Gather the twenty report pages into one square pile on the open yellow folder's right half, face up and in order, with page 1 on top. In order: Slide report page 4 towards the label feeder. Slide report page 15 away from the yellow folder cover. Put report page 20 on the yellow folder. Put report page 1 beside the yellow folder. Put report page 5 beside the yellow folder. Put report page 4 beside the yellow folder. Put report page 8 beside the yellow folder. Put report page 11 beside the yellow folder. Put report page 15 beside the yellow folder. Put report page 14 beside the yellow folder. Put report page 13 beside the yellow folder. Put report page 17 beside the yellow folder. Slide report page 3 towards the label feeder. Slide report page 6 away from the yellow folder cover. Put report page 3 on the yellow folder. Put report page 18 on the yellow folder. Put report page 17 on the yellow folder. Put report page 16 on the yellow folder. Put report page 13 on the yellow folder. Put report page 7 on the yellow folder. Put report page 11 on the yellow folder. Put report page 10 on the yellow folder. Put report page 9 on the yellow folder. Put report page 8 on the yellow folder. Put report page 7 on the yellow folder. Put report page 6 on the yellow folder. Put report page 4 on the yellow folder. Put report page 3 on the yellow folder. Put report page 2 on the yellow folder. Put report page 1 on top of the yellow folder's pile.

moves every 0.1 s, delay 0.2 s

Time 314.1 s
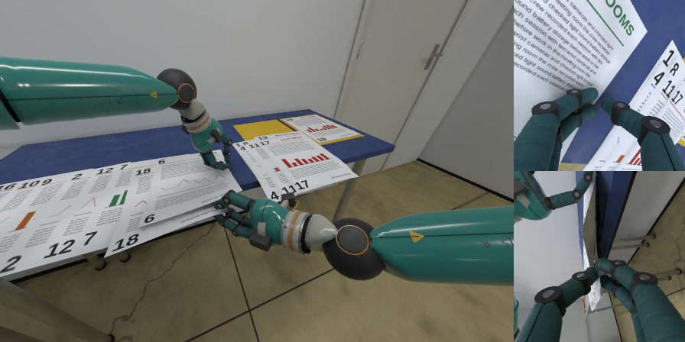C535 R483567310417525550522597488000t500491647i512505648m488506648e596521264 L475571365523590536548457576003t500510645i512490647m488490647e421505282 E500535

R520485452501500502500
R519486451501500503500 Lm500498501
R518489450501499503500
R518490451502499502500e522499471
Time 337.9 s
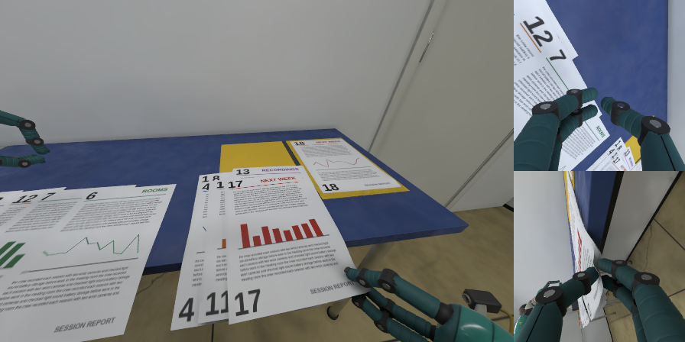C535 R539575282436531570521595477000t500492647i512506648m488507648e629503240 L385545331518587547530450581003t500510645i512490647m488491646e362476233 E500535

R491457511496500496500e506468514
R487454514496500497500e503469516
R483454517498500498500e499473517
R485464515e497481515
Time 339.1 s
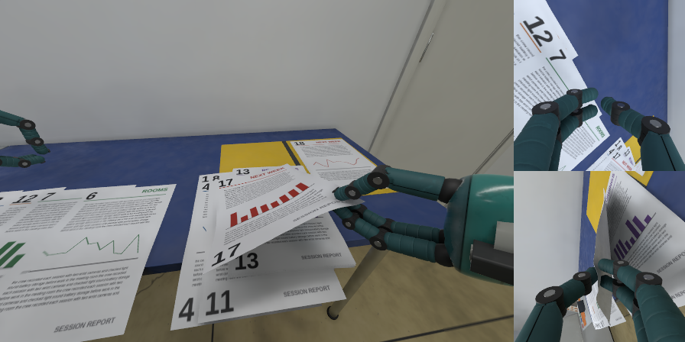C535 R529541293438539568526592472000t500493647i512507647m488506648e631482251 L385545331518587547530450581003t500510645i512490647m488491646e362476233 E500535

R495490505501500501500e475464542
R496487508e467456545
R495487509501500501500e460455544
R494487509e456458539
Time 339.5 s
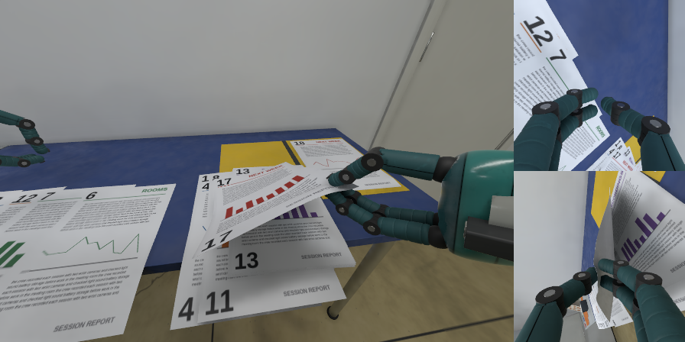C535 R527536295437537568525593472000t500493647i512507647m488506648e625472262 L385545331517587547530450581003t500510645i512490647m488491646e362476232 E500535

R494485509501500500500e455460531
R495486509501500500500e463468520
R494483511502501501500e476474510
R490474518502501502500e493477498
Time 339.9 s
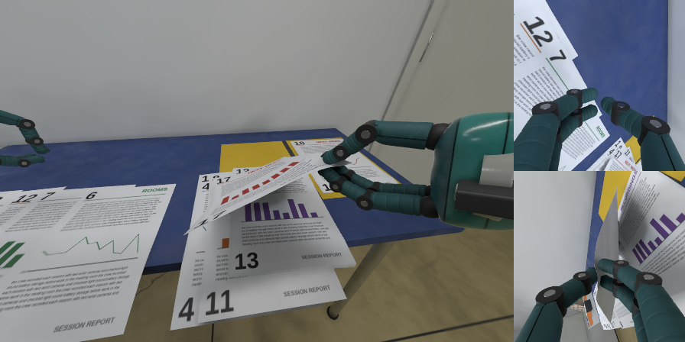C535 R525531298437536568524593473000t500493647i512507647m488506648e607453279 L385545331517587547530450581003t500510645i512490647m488491646e362476233 E500535

R487464525503500503500e513480485
R487460528504500504500e522487480
R490460529504500504500e524493479
R497462530504500503500e525496478
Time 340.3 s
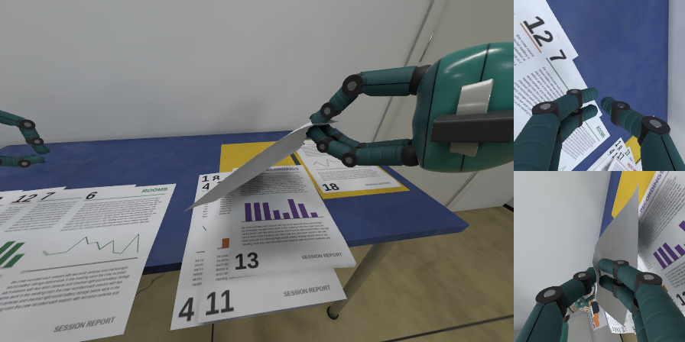C535 R521519307436532570521595477000t500493647i512507647m488506648e604443278 L385545331518587547530450581003t500510645i512490647m488491646e363476233 E500535

R505462532504500503500
R511463532504500503500
R514463533503500503500
R516468535503500503500
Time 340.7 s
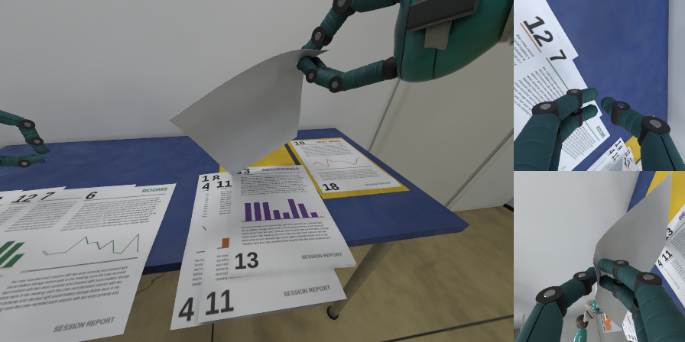C535 R519502320435524572516597482000t500493647i512507647m488506648e613439269 L385545331518587547530450581003t500510645i512490647m488491646e362476233 E500535

R516474537503500503500
R515484542
R514492547e498508507
R514498549e495512512
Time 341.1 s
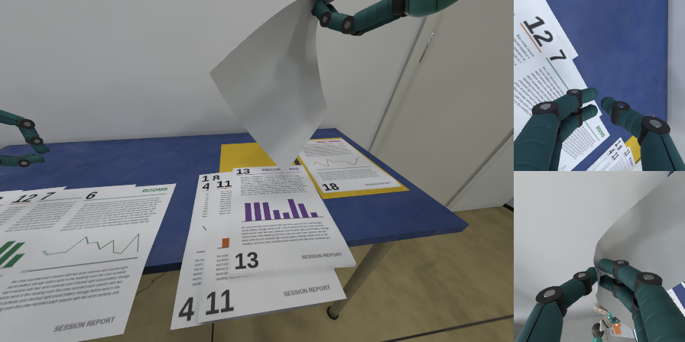C535 R525488336434518573512598487000t500493647i512507647m488506648e619436262 L385545331518587547530450581003t500510645i512490647m488491646e362476233 E500535

R513500548
R513501547
R512501544e496530515
R511500538e494524514
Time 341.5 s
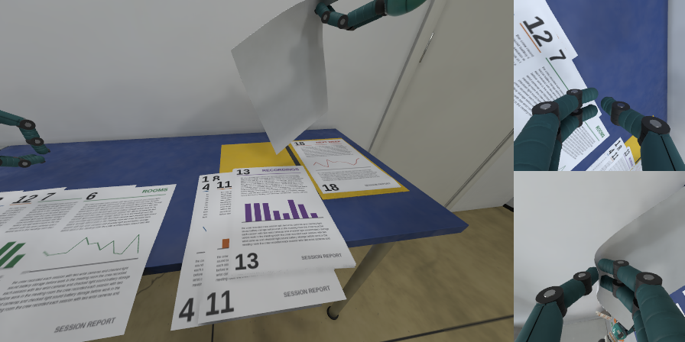C535 R531486357434518573512598487000t500493647i512507647m488506648e618443266 L385545331518587547530450581003t500510645i512490647m488491646e363476232 E500535

R510501532e488508514
R508501530e480493516
R508498534
R511502543
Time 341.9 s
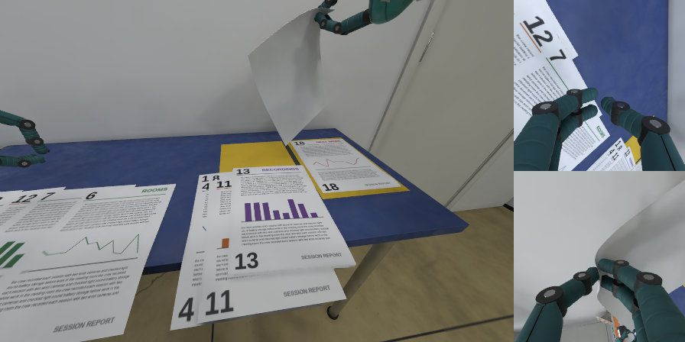C535 R536487375434518573512598486000t500493647i512507647m488506648e614452273 L385545331517587547530450581003t500510645i512490647m488491646e362476233 E500535

R510501537
R504499518
R502499503
hold
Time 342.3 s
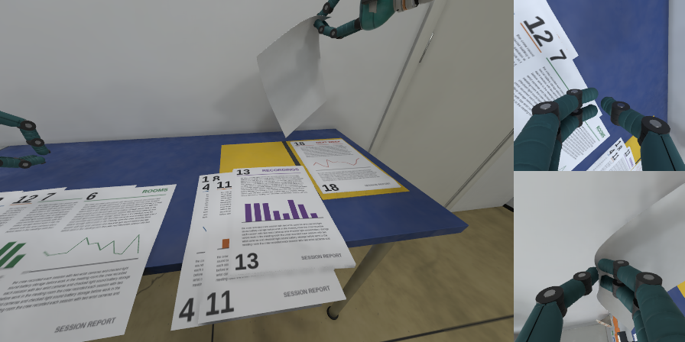C535 R540487391434518573512598487000t500493647i512507647m488506648e600448282 L385545331518587547530450581003t500510645i512490647m488491646e363476232 E500535

hold
R500501500500500500500
hold
R500500500
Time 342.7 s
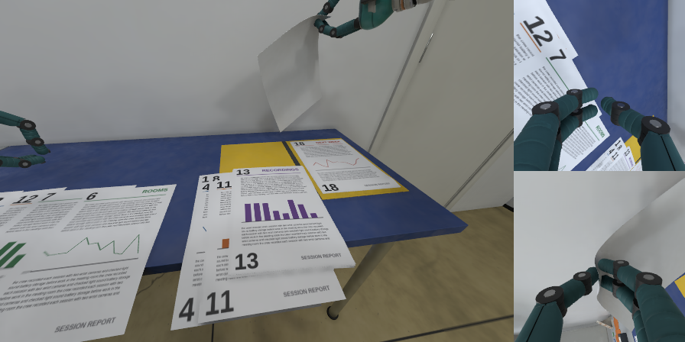C535 R541487392434517573512598487000t500493647i512507647m488506648e600448282 L385545331518587547530450581003t500510645i512490647m488491646e363476233 E500535

hold
hold
hold
hold
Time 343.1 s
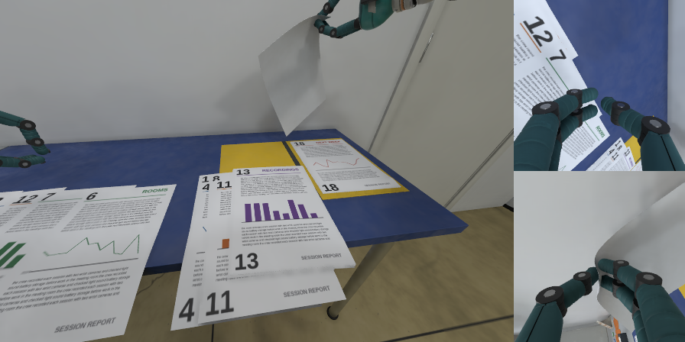C535 R541487392434517573512598487000t500493647i512507647m488506648e600448282 L385545331518587547530450581003t500510645i512490647m488491646e363476233 E500535

hold
hold
hold
hold
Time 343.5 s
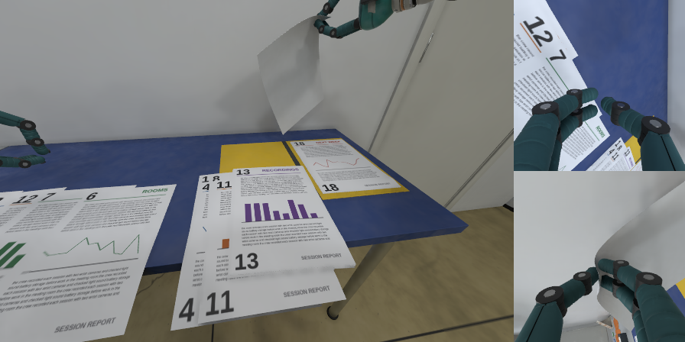C535 R541487392434517573512598487000t500493647i512507647m488506648e600448282 L385545331518587547530450581003t500510645i512490647m488491646e363476232 E500535

hold
hold
hold
hold
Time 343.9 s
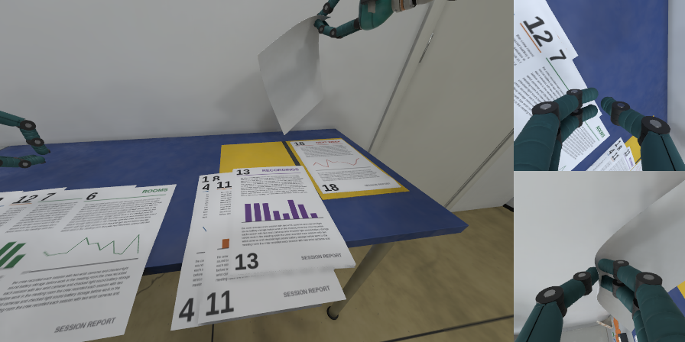C535 R541487392434517573512598487000t500493647i512507647m488506648e600448282 L385545331518587547530450581003t500510645i512490647m488491646e363476232 E500535

hold
hold
hold
hold
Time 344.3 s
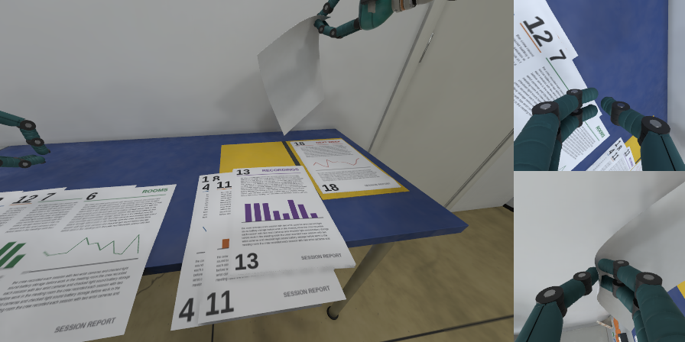C535 R541487392434517573512598487000t500493647i512507647m488506648e600448282 L385545331518587547530450581003t500510645i512490647m488491646e363476232 E500535

hold
R507517492499500499500 L521501508499501501500
R515535484498500499500 L543503517499503501500
R522540478497500498500 L553503521499503501500
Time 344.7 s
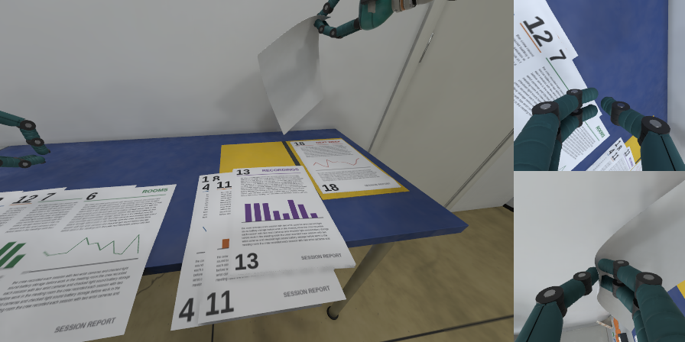C535 R541487392434517573512598487000t500493647i512507647m488506648e600448282 L385545331518587547530450581003t500510645i512490647m488491646e363476232 E500535

R525533474496499496500 L552502521499503501500
R526530472495500495500 L550502520499504501500
R525531470494500495500 L550504519499504500500
R526531471494500495500 L550504520499503500500
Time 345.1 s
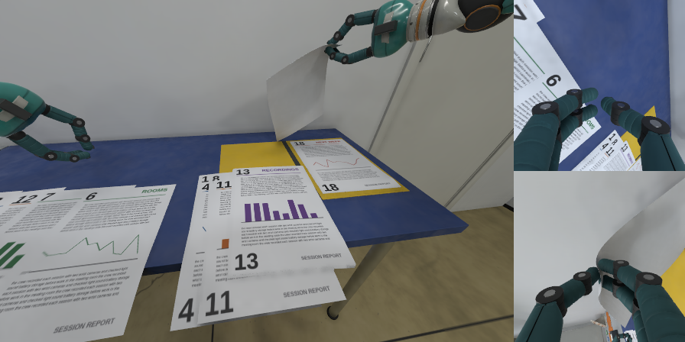C535 R549502382435523572516597483000t500493647i512507647m488506648e608453277 L405546340518588545534452581003t500510645i512490647m488491646e368485244 E500535

R527531472495499495500 L551503521499503501500
R527531472494499495500 L550503520499503501500
R526532472494500495500 L550503520499503501500
R525533473494500495500 L550503520499504501500
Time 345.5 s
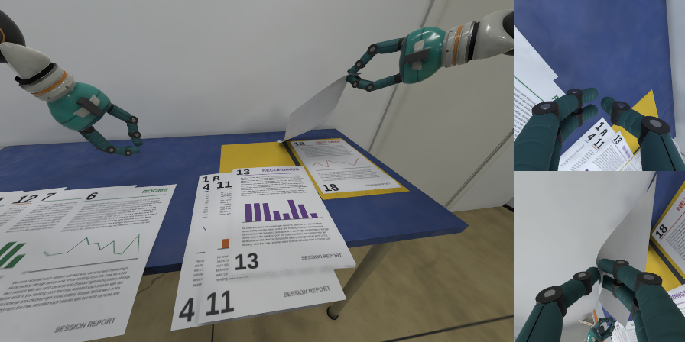C535 R561516370437534570523594475000t500493647i512507647m488506648e617453270 L428548349520589542539454580003t500510645i512490647m488491646e379493259 E500535

R524536475494500495500 L550503520499504500500
R523537477494500494500 L550503520499503500500
R522539478494499494500 L550503520499503501500
R520539481494499494500 L550504520499503501500
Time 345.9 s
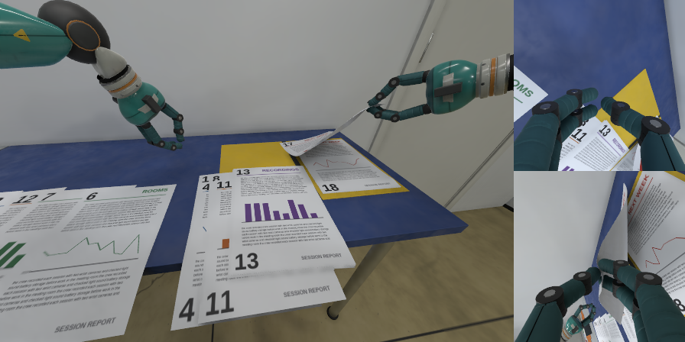C535 R573531358440545567530589467000t500493647i512507647m488506648e622454265 L450550358521590539543456578003t500510645i512490647m488491646e395497274 E500535

R519541483493500494500 L547503519499503501500
R517540486493500494500e499514504 L529502511
R514537489493500494500e498515505 L508500503
R512534490493500494500e495513507
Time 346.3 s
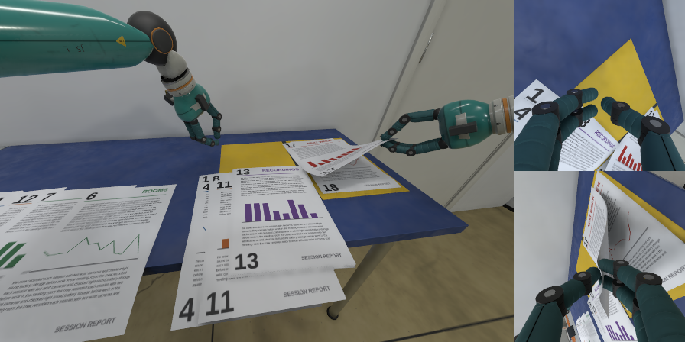C535 R582549349444556561538583458000t500493647i512507647m488506648e623459265 L472552366522591536548458577003t500510645i512490647m488491646e416497285 E500535

R509527493495500495500e494510507
R506517496497501497500e496506505
hold
hold
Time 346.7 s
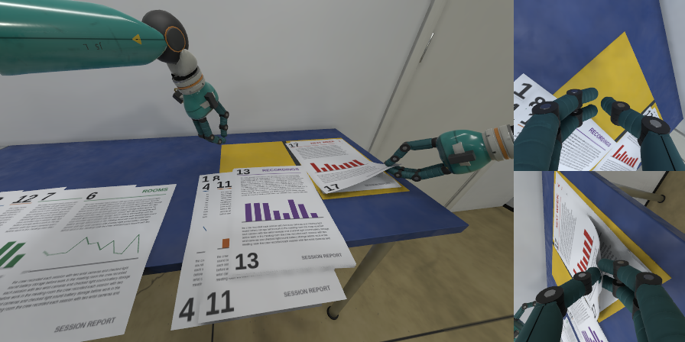C535 R588563344449566556545575451000t500493647i512507647m488506648e621464267 L474551367522591536548458577003t500510645i512490647m488491646e418496286 E500535

R500499500 L500499500
hold
R496490503502500502500
R489470508506500505500
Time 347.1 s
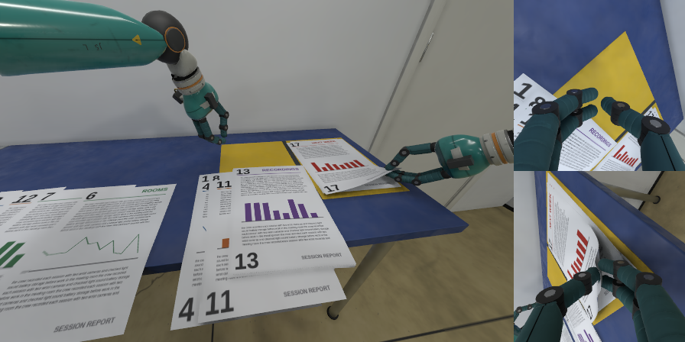C535 R588565344450567555545574450000t500493647i512507647m488506648e621465268 L474551367522591536548458577003t500510645i512490647m488491646e417496286 E500535

R484455512508500507500
R482453514508500507500
R480455517507499507500
R478457520507499506500
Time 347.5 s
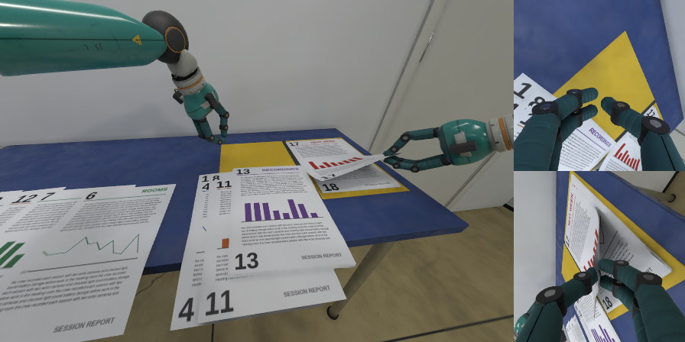C535 R584553347446559560540580456000t500493647i512507647m488506648e623461265 L474551367522591536548458577003t500510645i512490647m488491646e417496286 E500535

R477458522507500506500
R477461523506500506500
R475462525506500506500
R473464528506500506500
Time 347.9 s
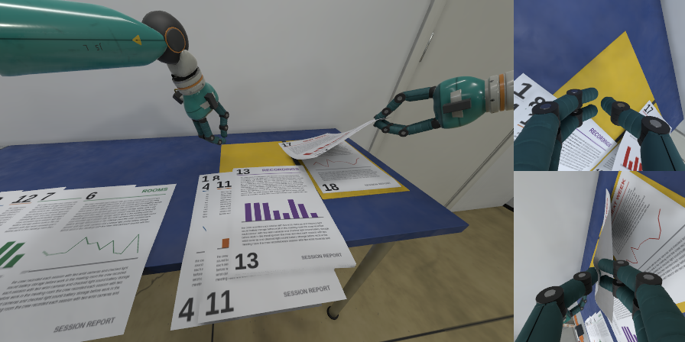C535 R574534356441547565532588465000t500493647i512507647m488506648e623455264 L474551367522591536548458577003t500510645i512490647m488491646e417497286 E500535

R473467529506500506500
R473467530507500505500
R472467530506500505500
R471468530506500506500
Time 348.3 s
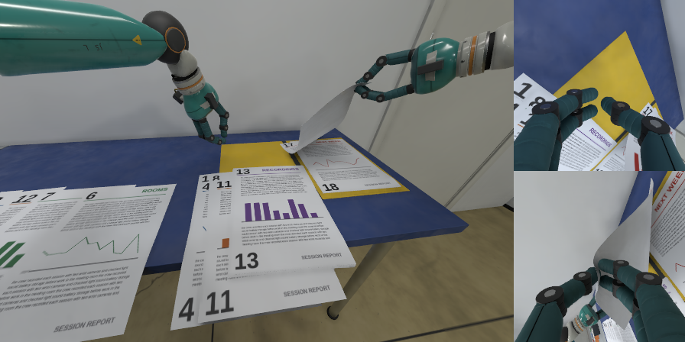C535 R563517368437536569524593473000t500493647i512507647m488506648e618453269 L474551367522591536548458577003t500510645i512490647m488491646e417496286 E500535

R473469530506500506500
R475468529506501505500
R478466525505501504500
R483466520503501503500 L500500500
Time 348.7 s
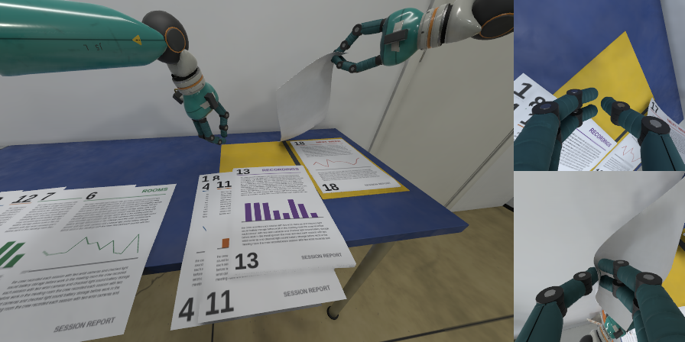C535 R550503381434524572516597482000t500493647i512507647m488506648e610454277 L474551367522591536548458577003t500510645i512490647m488491646e417496286 E500535

R489472514
R496483509501501500500
R500492506501502500500
R503498504500502500500
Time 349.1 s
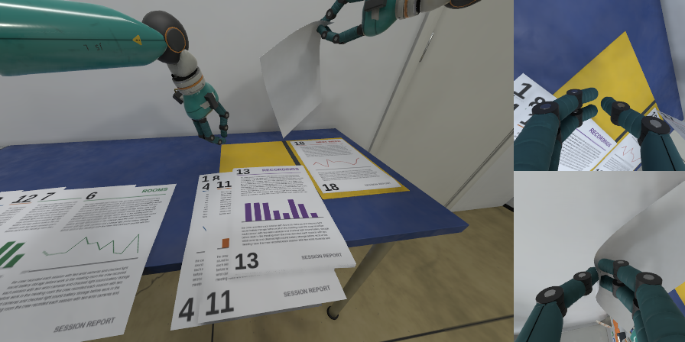C535 R542488391434518573512598487000t500493647i512507647m488506648e602450281 L474551367522591536548458577003t500510645i512490647m488491646e418496286 E500535

R504506502500502500500
R506515499500502500500
R511524492499501499500
R517530484497500498500
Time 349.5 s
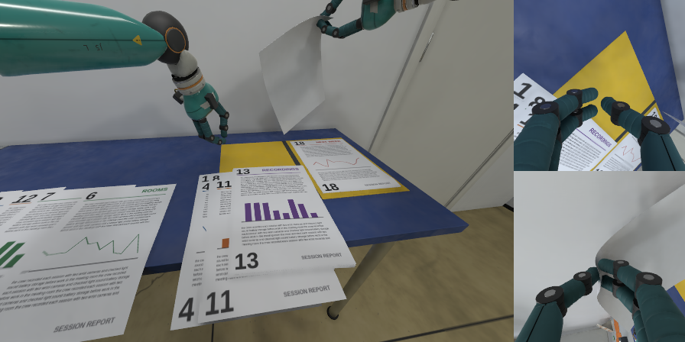C535 R543487393436517575511598487000t500493647i512507647m488506648e602450282 L474551367522591536548458577003t500510645i512490647m488491646e418496286 E500535

R522534477496500497500
R525534472495500496500
R527532470494500495500
R528532469494500495500
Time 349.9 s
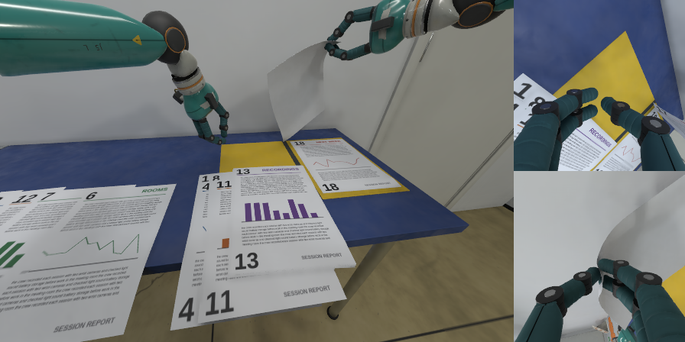C535 R550500386438522575514598483000t500493647i512507647m488506648e609455278 L474551367522591536548458577003t500510645i512490647m488491646e417497286 E500535

R527533469494500495500
R527533470493500494500
R527533471493499494500
R526535471494499495500
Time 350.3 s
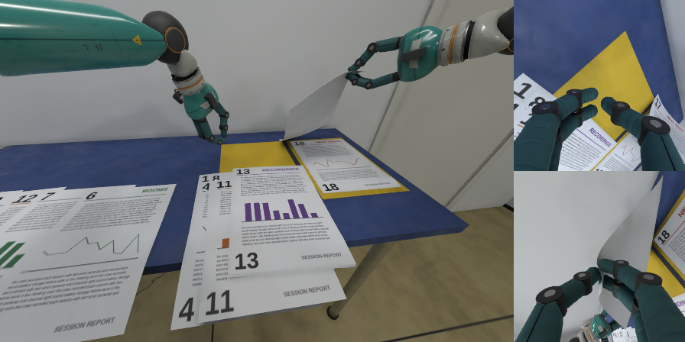C535 R562515372440533573521594474000t500493647i512507647m488506648e618455270 L474551367522591536548458577003t500510645i512490647m488491646e417497286 E500535

R524537472494500495500
R523539474493500495500
R521540477493500494500
R520543479493500494500
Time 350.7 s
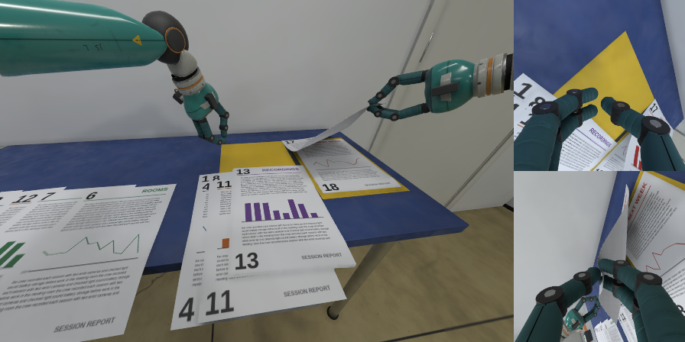C535 R574531360443545569529589466000t500493647i512507647m488506648e623456264 L474551367522591536548458577003t500510645i512490647m488491646e417497286 E500535

R518543482492500494500
R515542484492500494500
R512538486493500494500
R511534489494500494500
